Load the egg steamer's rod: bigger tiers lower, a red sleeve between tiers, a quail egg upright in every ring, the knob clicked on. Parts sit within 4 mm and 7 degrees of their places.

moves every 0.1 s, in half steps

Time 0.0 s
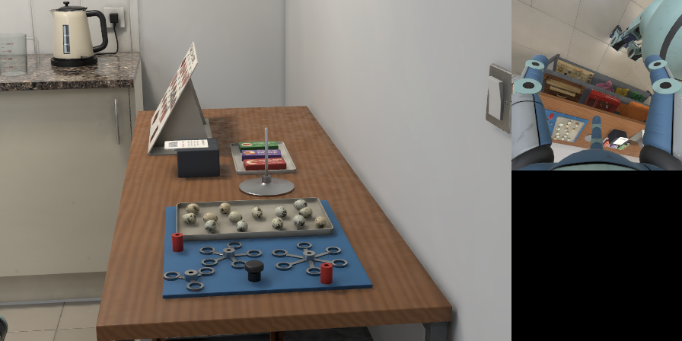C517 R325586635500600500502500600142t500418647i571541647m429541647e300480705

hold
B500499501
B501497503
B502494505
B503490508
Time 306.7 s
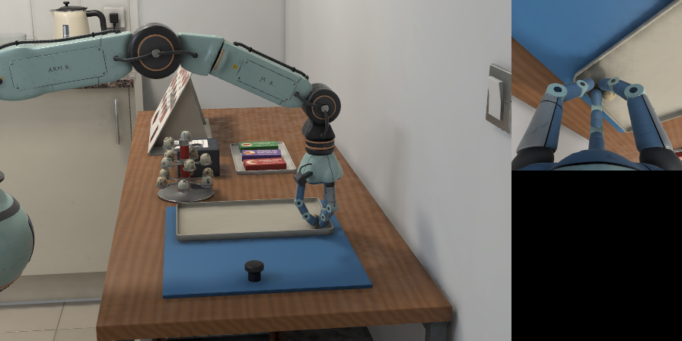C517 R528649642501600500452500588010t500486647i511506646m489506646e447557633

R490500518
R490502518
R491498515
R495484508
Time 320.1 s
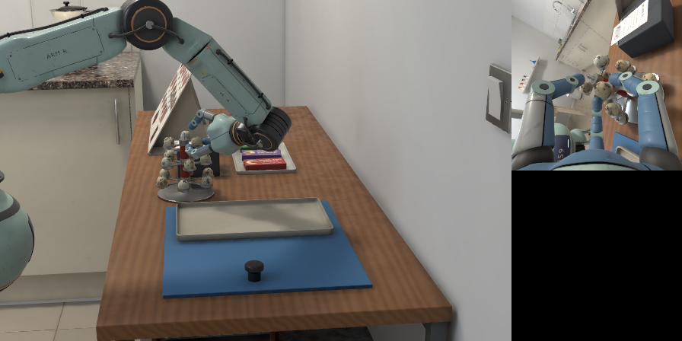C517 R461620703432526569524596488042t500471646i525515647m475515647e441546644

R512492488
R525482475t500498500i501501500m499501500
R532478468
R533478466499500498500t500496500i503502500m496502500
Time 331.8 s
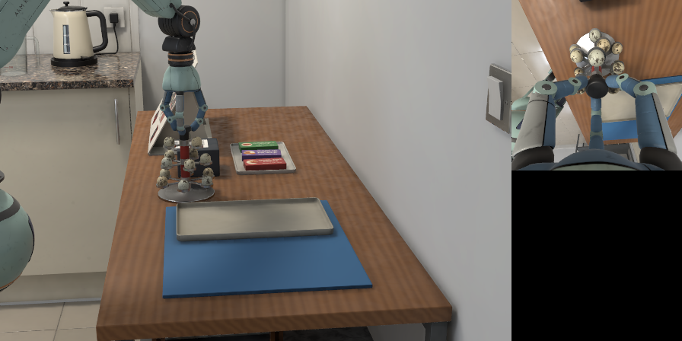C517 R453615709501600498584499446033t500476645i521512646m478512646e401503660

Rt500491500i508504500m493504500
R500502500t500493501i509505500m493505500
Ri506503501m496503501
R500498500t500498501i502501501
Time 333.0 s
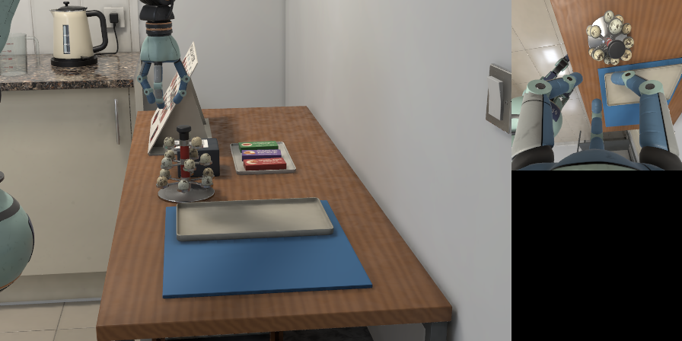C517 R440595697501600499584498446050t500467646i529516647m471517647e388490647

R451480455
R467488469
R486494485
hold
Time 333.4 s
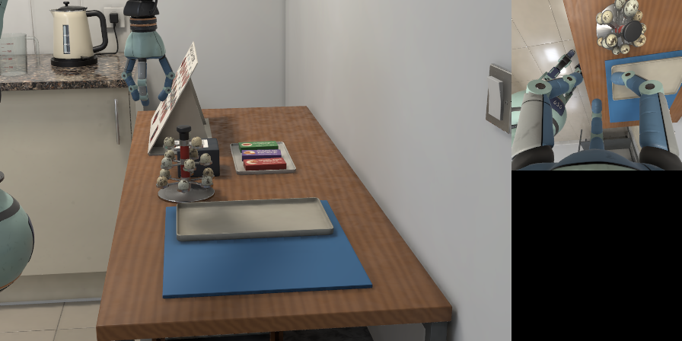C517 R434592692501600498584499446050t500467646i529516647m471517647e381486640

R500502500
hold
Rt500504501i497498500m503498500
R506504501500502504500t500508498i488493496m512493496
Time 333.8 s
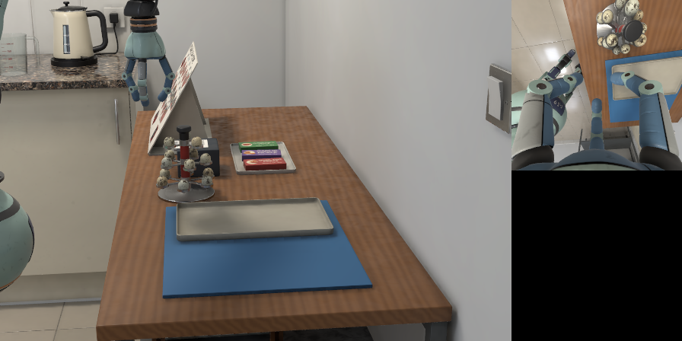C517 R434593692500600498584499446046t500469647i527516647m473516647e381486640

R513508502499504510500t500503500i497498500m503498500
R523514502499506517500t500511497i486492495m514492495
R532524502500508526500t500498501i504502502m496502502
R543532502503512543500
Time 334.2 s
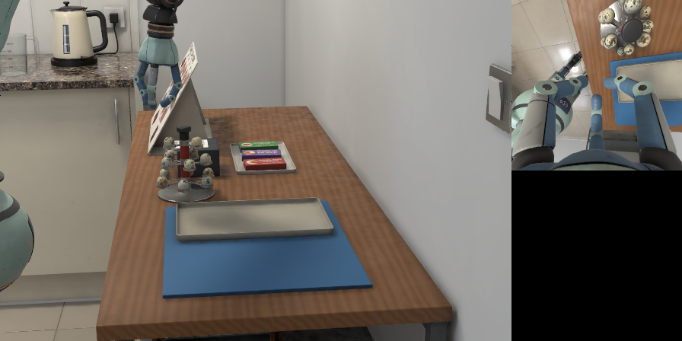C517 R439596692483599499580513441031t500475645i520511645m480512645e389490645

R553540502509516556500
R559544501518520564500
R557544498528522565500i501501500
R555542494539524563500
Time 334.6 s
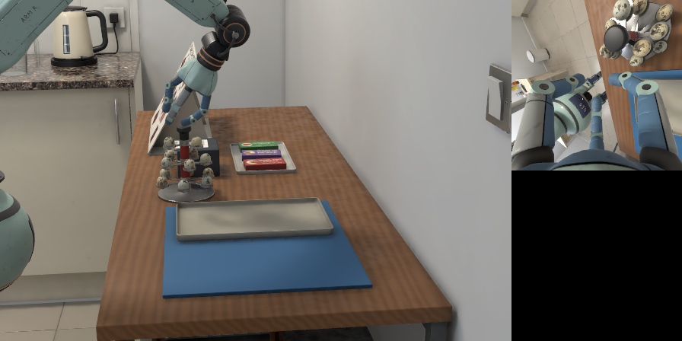C517 R449604693446583515559550437042t500471646i525514647m475514647e415509650

R552542494547524558500
R550542493554526549500
R548542494558530541500
R546540495559532532500
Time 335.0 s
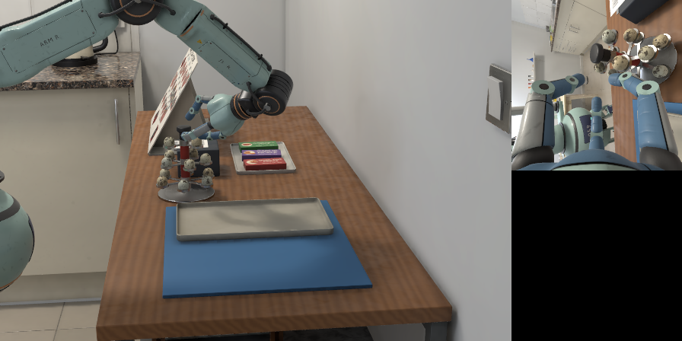C517 R461612692428539558518591462042t500471646i525514647m475514647e436533642

R542538495556530522500
R532534502546526514500
R520528509534522510500
R501518521522514505500
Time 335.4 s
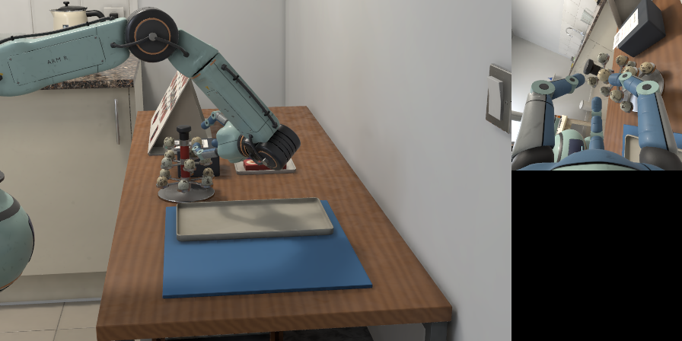C517 R467617693437512577506599489042t500471646i525514647m475514647e444550637

R485510528513508502500
R478506530506504501500
R477504528
R479502527
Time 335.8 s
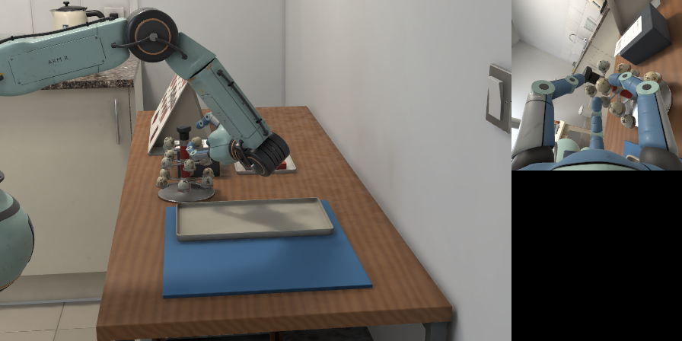C517 R464619699440507579504600495042t500471646i525514647m475514647e444551640

R481502523
R490500514
R496500505
hold
hold
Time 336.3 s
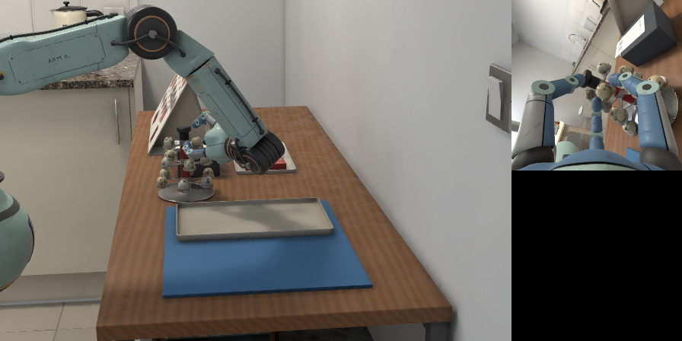C517 R461619703440507579504600494042t500471646i525514647m475514647e443550642

hold
R501500497
hold
hold
Rt500506500i495497500m506497500
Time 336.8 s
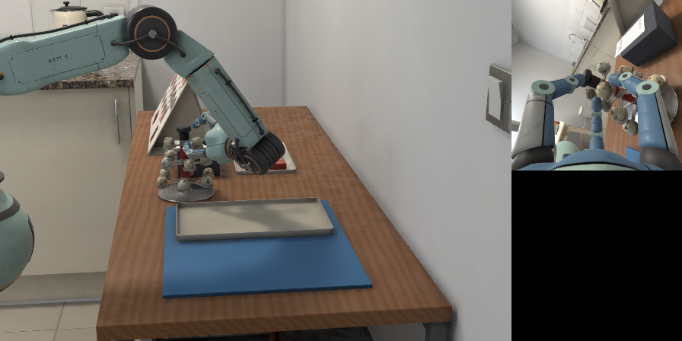C517 R461619702440507579504600494042t500471646i525514647m475514647e443550642

R500498500t500512500i490494500m511494500
Rt500512500i490494500
Rt500503499i495497498m505497498
Rt500500499i496498497m504498497
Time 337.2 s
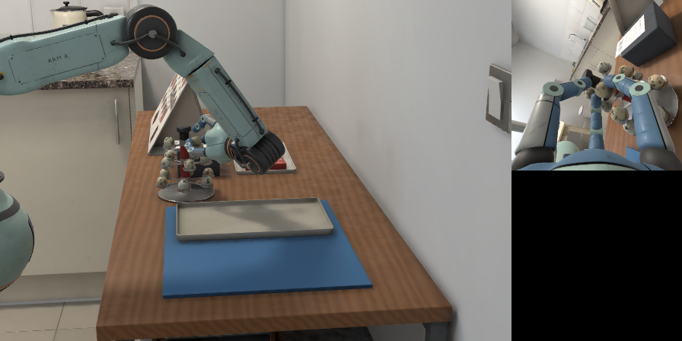C517 R461619702440507579504600494024t500482646i519509647m482509647e443550642

hold
hold
hold
R500498500
R500490500i496500499
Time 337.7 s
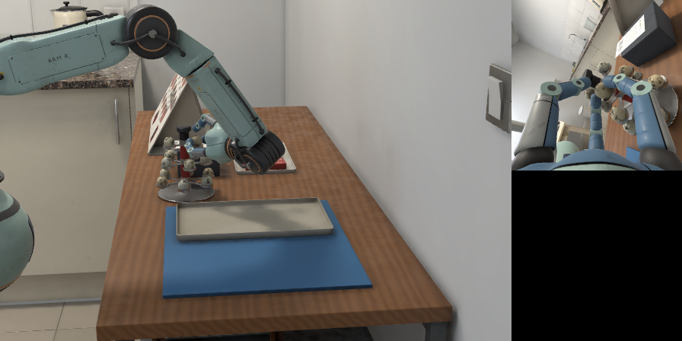C517 R461619702440507579504600494024t500481646i519509646m482509646e443549642

R503480501
R508474505499502498500
R511472510
R512476512501502497500
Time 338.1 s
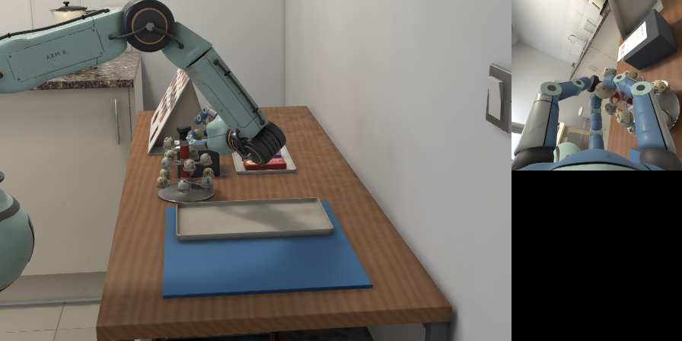C517 R462614703440508580505600494024t500481646i519509646m482509646e442546642

R511484510
R508492505499500498500
hold
hold
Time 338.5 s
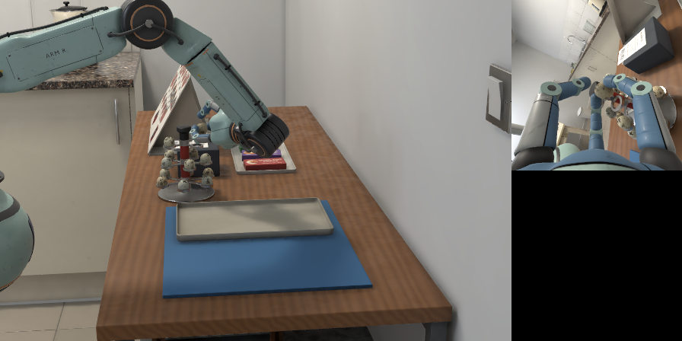C517 R464611704441509580506600493024t500481646i519509646m482509646e441545642

hold
hold
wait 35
R490514495498502501500
R482526490497502502500
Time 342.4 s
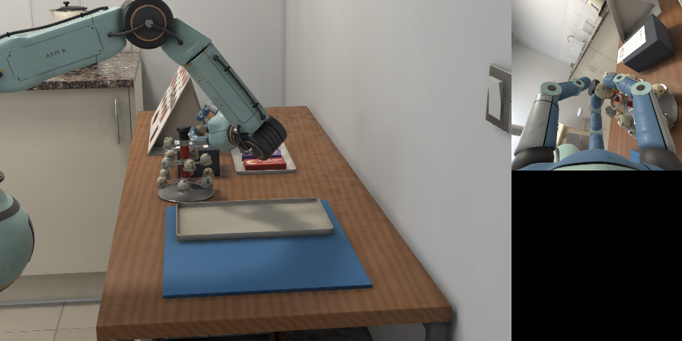C517 R463614704441509581506600493024t500481646i519509646m482509646e441545642

R484528489
R490524492498500501500
R496522498
R498520501
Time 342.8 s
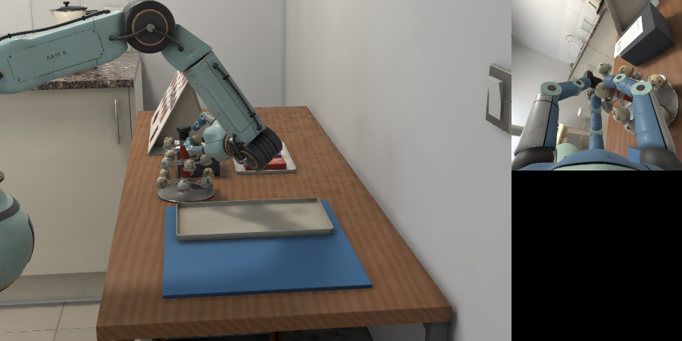C517 R461619702441509581505600492024t500481646i519509646m482509646e442547641

R498512501
hold
R500500500t500497500i499501499m501501499
Rt500493500i503503500m496504500
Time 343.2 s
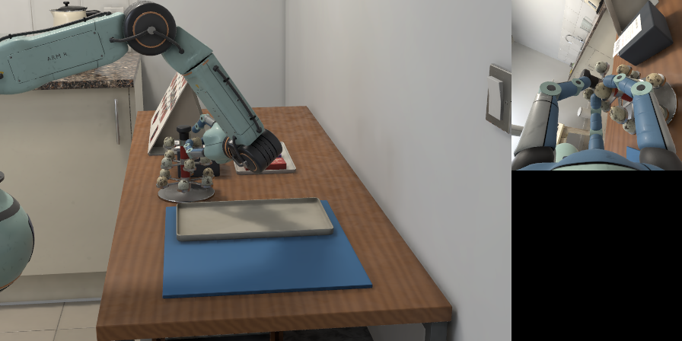C517 R461620702441510581505600492024t500481646i519509646m482509646e442548642

Rt500491501i506505501m493506501
Rt500493501i506505501
hold
hold
hold
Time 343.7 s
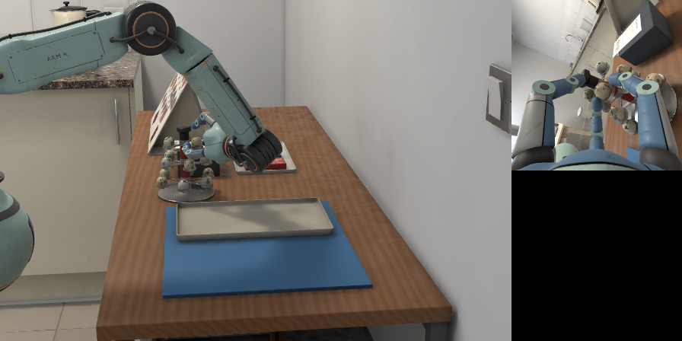C517 R461620703441510581505600492041t500472647i525514647m475514647e442548642

hold
R508496490
R517490478
R526482465
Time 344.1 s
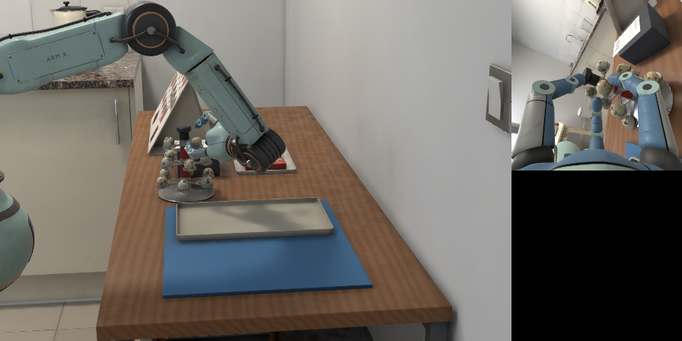C517 R463619700441510581505600492042t500471647i525515647m475514647e443548640

R530474461
R533460458
R533446458
R531440459
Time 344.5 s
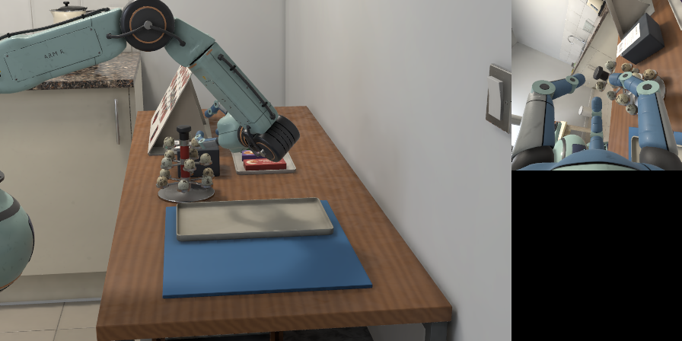C517 R470608690442510581505599491042t500471647i526515647m475514647e443545634

R526444463
R523456472
R515472482
R506486491
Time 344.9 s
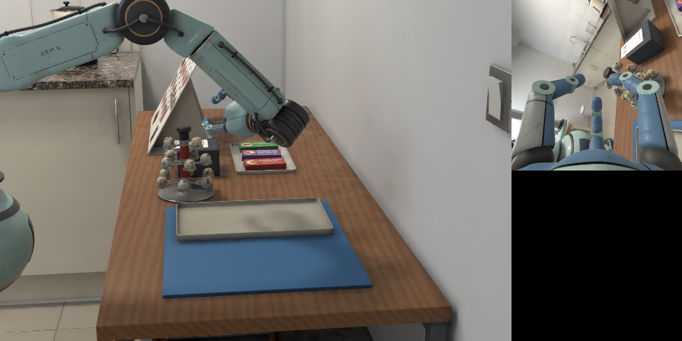C517 R474600684441510580505599491042t500471647i526515647m475514647e442541630

hold
hold
hold
hold
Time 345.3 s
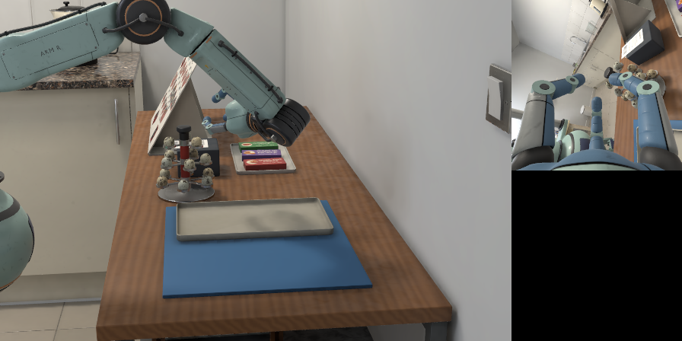C517 R474600684441510580505600491042t500471647i526515647m475515647e442541630

hold
hold
hold
hold
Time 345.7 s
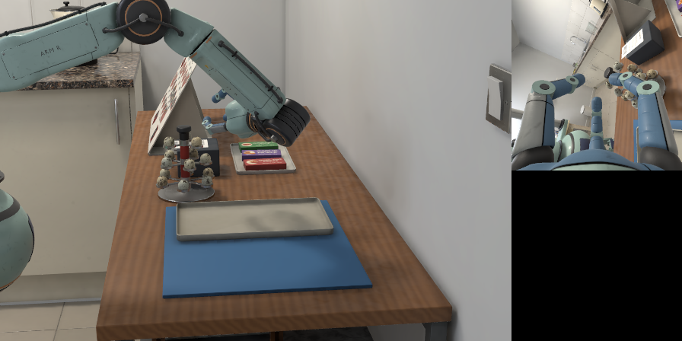C517 R474600684441510580505600491042t500471647i526515647m475515647e442541630

done
